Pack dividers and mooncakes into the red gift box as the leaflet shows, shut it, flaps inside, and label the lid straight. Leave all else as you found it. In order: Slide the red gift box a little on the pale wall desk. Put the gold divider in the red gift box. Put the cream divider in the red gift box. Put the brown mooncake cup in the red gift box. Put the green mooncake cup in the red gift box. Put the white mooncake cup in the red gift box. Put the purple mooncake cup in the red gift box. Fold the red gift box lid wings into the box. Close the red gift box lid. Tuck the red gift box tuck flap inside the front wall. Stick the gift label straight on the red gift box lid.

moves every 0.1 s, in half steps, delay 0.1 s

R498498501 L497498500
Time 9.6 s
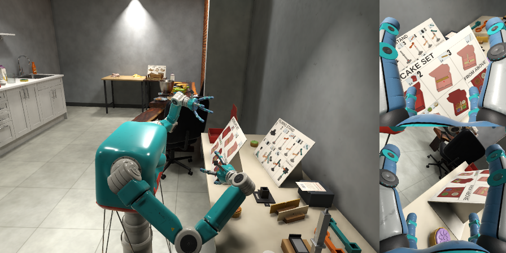C519 R535636488464519591593503537126t500427623i572500623m500572623r428500623e502665410 L528588580583514445456456422126t500573623i573500623m500427623r427500623e468638651

R497494500 L497494500
R497486500e500490500 L497486500e503494498
R499476498e498478501 L497476500e505486496
R498468501e497466502 L498468501e502476496
R498460501e496460501 L498460501e500468497
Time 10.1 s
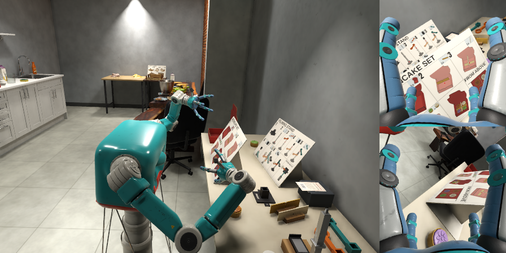C519 R535632488464519591593503537126t500427623i572500623m500572623r428500623e502660410 L528584580583514445456456422126t500573623i573500623m500427623r427500623e469634650

R497452500e498454501 L497452500e503458498
R497444500e501450502 L497444500e504450499
R500446500e500452503 L498446501e502452499
R500450500e500454503 L498452501e499456498
R498454501e498456501 L499456498e499460498
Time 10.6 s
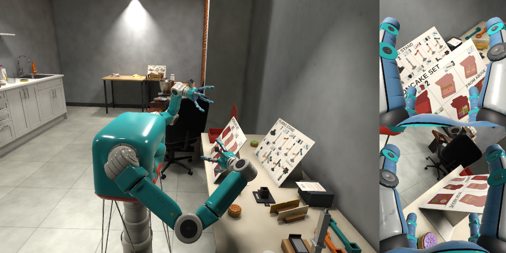C519 R535619488464519591593503537126t500427623i572500623m500572623r428500623e502649410 L528572580583514445456456422126t500573623i573500623m500427623r427500623e470624650

R498460501e496460501 L499460498e499464498
R498460501e497458502 L497456500e499464498
R497456500e497458502 L498456501e499462498
R499454498e498456501 L498454501e500460500
R500458500e498458501 L500456500e499462498
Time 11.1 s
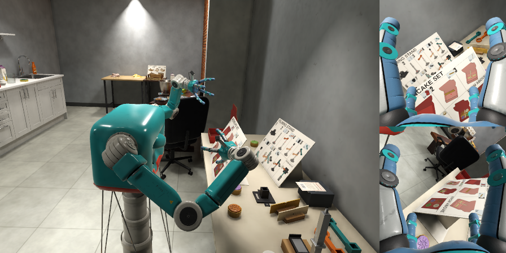C519 R535607488464519591593503537126t500427623i572500623m500572623r428500623e501635411 L528559580583514445456456422126t500573623i573500623m500427623r427500623e470610650

R498456501e498456501 L499456498e499460498
R497454500e498456501 L497454500e499460498
R497454500e498456501 L497454500e500460500
R500456500e498458501 L500456500e502460499
R500458500e498460501 L500458500e500462500
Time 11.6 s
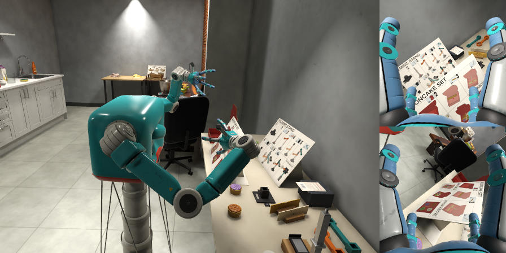C519 R535595488464519591593503537126t500427623i572500623m500572623r428500623e501623411 L528548580583514445456456422126t500573623i573500623m500427623r427500623e470599650

R497458500e498460501 L498458501e500464500
R497460500e498460501 L497458500e499464498
R498456501e498458501 L497456500e502462499
R500456500e498458501 L500456500e502460499
R500456500e498458501 L500456500e500460500
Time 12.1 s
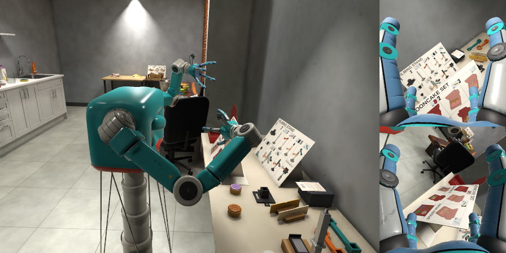C519 R535585488464519591593503537126t500427623i572500623m500572623r428500623e501614411 L528538580583514445456456422126t500573623i573500623m500427623r427500623e470590649

R499458498e498460501 L498458501e499462498
R497464500e496464501 L497464500e499470498
R498472501e496470501 L497472500e499478496
R498482501e497482502 L498482501e500488497
hold
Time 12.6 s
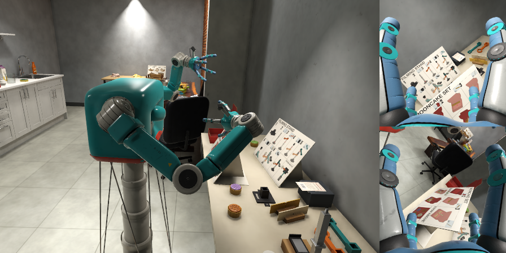C519 R535576488464519591593503537126t500427623i572500623m500572623r428500623e500604412 L528529580583514445456456422126t500573623i573500623m500427623r427500623e470581649

hold
hold
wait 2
E498501
E485504
E461511
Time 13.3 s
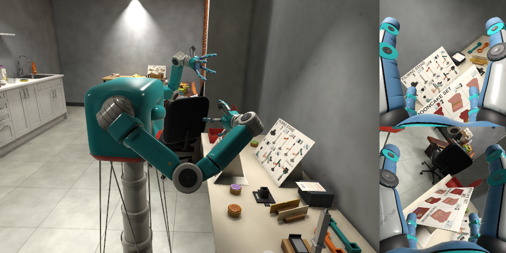C519 R535576488464519591593503537126t500427623i572500623m500572623r428500623e500603412 L528529580583514445456456422126t500573623i573500623m500427623r427500623e470580649

E430520
E400529
E374536
E354542
E342545
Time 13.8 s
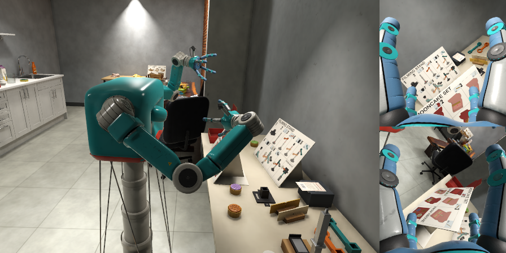C519 R535576488464519591593503537126t500427623i572500623m500572623r428500623e500603412 L528529580583514445456456422126t500573623i573500623m500427623r427500623e470580649

E338547
E343545
E356542
E375536
E402528
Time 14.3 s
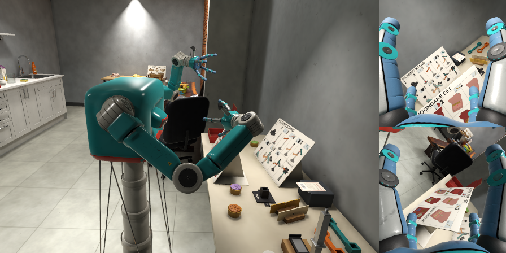C519 R535576488464519591593503537126t500427623i572500623m500572623r428500623e500603412 L528529580583514445456456422126t500573623i573500623m500427623r427500623e470580649

E434519
hold
hold
hold
hold
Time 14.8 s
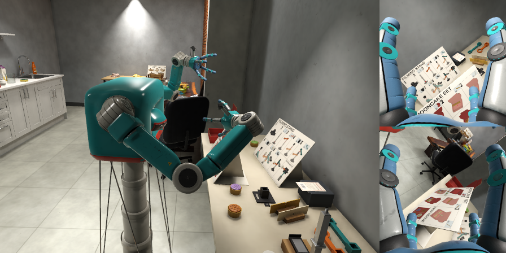C519 R535576488464519591593503537126t500427623i572500623m500572623r428500623e500603412 L528528580583514445456456422126t500573623i573500623m500427623r427500623e470580649

hold
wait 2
L528504529500490510500
L556512558499482521500
L568514571498478527500
L568514571498478527500
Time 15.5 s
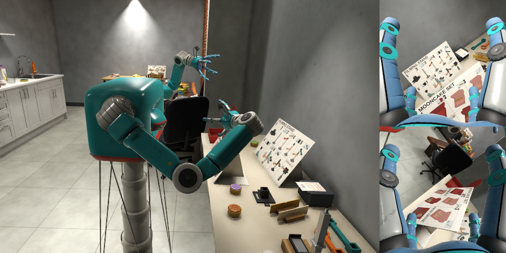C519 R535576488464519591593503537126t500427623i572500623m500572623r428500623e500603412 L534530586585520451465453419126t500573623i573500623m500427623r427500623e469578649

L567514569500478526500
L568514571500478526500
L567514572500478526500
L566514570500478526500
L567512569499478524500
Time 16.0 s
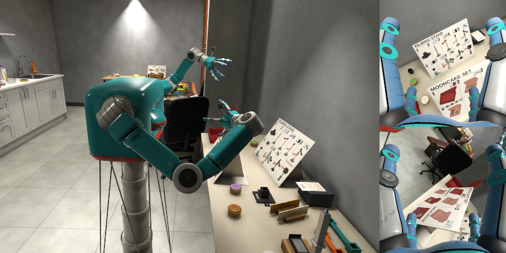C519 R535576488464519591593503536126t500427623i572500623m500572623r428500623e500603412 L555535607585544469497446416126t500573623i573500623m500427623r427500623e469564651

L567512569499476524500
L568514571500476526500e539454485
L568514571498478527500e560470476
L568514571499478524500
L570512570499478524500
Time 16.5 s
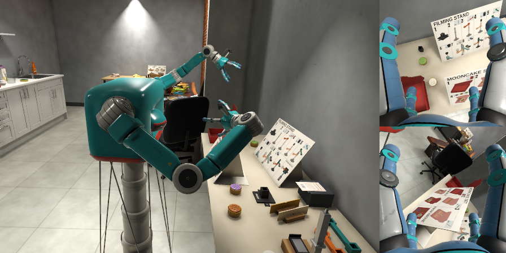C519 R535576488464519591593503536126t500427623i572500623m500572623r428500623e500603412 L572539625577562484525447419126t500573623i573500623m500427623r427500623e478554648

L569512568500478526500
L565512563501480524500
L540506537501486514500
L511500511
hold
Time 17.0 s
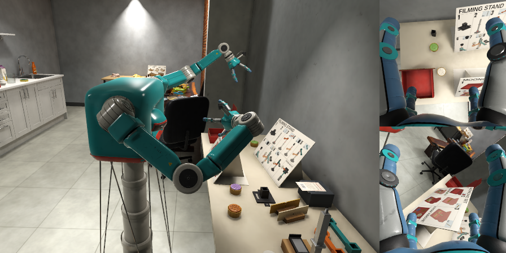C519 R536576488464519591593503536126t500427623i572500623m500572623r428500623e500603412 L589543642564577495550454426126t500573623i573500623m500427623r427500623e498547636

hold
hold
hold
L499496498
L496494498
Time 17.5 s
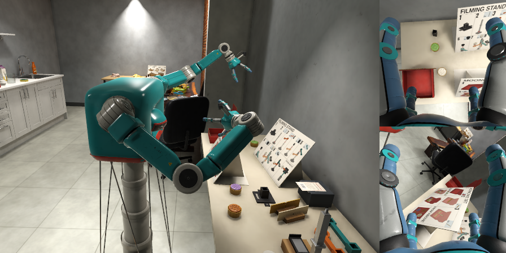C519 R535576488464519591593503537126t500427623i572500623m500572623r428500623e500603412 L589543642564577496550454426126t500573623i573500623m500427623r427500623e497547636

hold
hold
hold
hold
E506501
E525504
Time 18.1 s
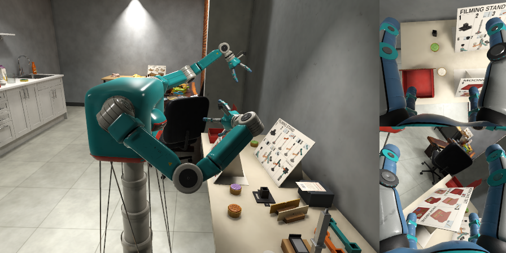C519 R535576488464519591593503537126t500427623i572500623m500572623r428500623e500603412 L589543642564576496549454426126t500573623i573500623m500427623r427500623e497547636

E553509
E585515
E614520
E637524
L498496501 E651526
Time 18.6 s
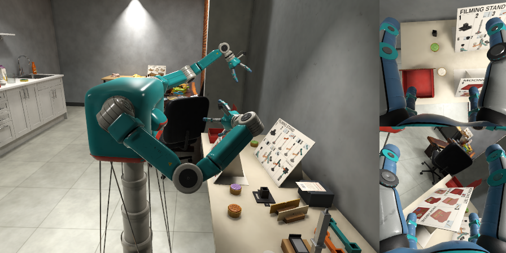C519 R535576488464519591593503537126t500427623i572500623m500572623r428500623e500603412 L589543641564576496549454426126t500573623i573500623m500427623r427500623e497547636

E657527
E653526
E640524
E618520
E589515
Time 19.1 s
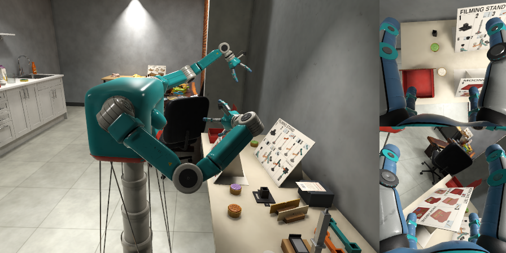C519 R535576488464519591593503537126t500427623i572500623m500572623r428500623e500603412 L589543642564576496549454426126t500573623i573500623m500427623r427500623e497547636

E555510
hold
hold
hold
hold
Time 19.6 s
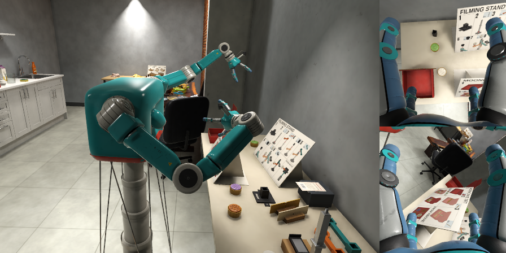C519 R535576488464519591593503537126t500427623i572500623m500572623r428500623e500603412 L589543642564576496549454426126t500573623i573500623m500427623r427500623e497547636

hold
hold
R504530484486506480500
R513562467473512462500
R520574458465516456500
R530572456462518456500
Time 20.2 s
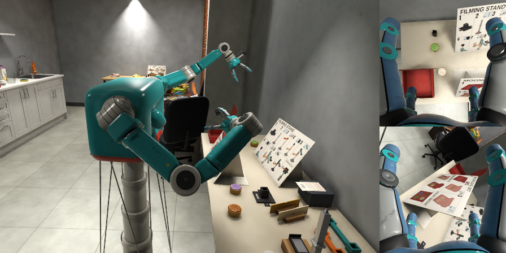C519 R538586484474536589594491531126t500427623i572500623m500572623r428500623e498603408 L589543642564576496549454426126t500573623i573500623m500427623r427500623e497547636

R540566452460520455500
R548558449462520453500
R559538452470524448500
R571514455479526439500
R574494458482526434500
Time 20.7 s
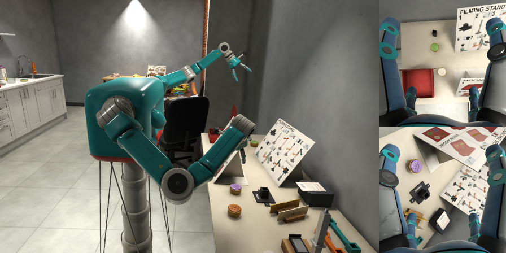C519 R554601469521566572585452519126t500427623i572500623m500572623r428500623e492600395 L589543641564576496549454426126t500573623i573500623m500427623r427500623e497547636

R572482456483522432500
R562468455482518431500
R554456455479514428500
R542446458476510425500
R530438459473506425500
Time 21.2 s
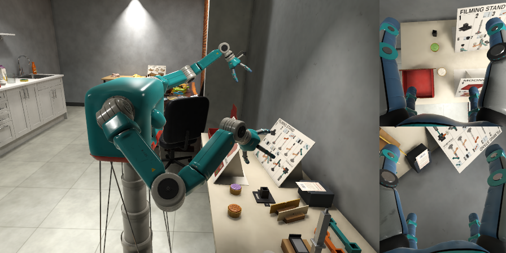C519 R572592457570547554541412523126t500427623i572500623m500572623r428500623e486602389 L589543642564576496549454426126t500573623i573500623m500427623r427500623e497547636

R518428456473506425500
R511422449472506424500
R500416443470506425500
R489412438467508425500
R474416441463508426500
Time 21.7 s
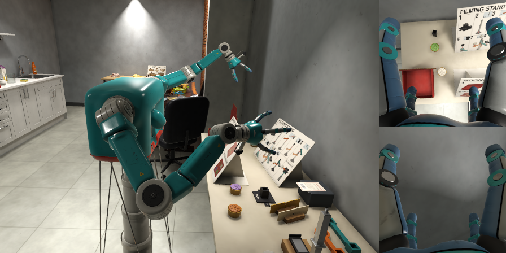C519 R575570442591502542478416549126t500427623i572500623m500572623r428500623e476603381 L589543642564576496549454426126t500573623i573500623m500427623r427500623e497547636

R462420451460506429500
R450426465456504431500
R442438479452502432500
R435452492446500435500
R429462500442500439500
